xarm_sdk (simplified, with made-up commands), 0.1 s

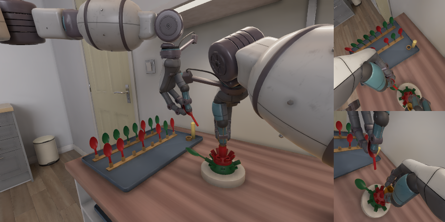R 784 52 129, 0 1 -100, 91 42 1, 17, tips 21 40 153, 34 77 154, 8 76 154. L 774 178 205, 9 -51 -86, -3 -86 51, 0, tips 21 -50 153, 34 -61 155, 9 -65 154. Base. Camera 348 -147 323, 70 68 -23, 68 -73 -7
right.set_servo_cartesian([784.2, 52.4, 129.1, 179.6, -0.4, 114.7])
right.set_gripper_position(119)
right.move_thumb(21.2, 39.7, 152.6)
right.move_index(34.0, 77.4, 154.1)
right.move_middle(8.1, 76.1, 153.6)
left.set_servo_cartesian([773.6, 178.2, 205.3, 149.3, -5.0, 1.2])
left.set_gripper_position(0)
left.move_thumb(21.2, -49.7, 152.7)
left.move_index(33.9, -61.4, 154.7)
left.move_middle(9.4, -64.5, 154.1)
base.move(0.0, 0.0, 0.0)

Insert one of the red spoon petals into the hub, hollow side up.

right.set_servo_cartesian([784.2, 52.3, 132.7, 179.6, -0.4, 114.7])
right.set_gripper_position(12)
right.move_thumb(23.2, 62.7, 144.6)
right.move_index(31.9, 64.7, 150.2)
right.move_middle(8.2, 67.1, 149.6)
left.set_servo_cartesian([773.6, 178.1, 205.3, 149.3, -5.0, 1.2])
left.set_gripper_position(2)
left.move_thumb(23.3, -67.3, 146.0)
left.move_index(30.8, -51.5, 150.8)
left.move_middle(8.4, -57.4, 150.7)
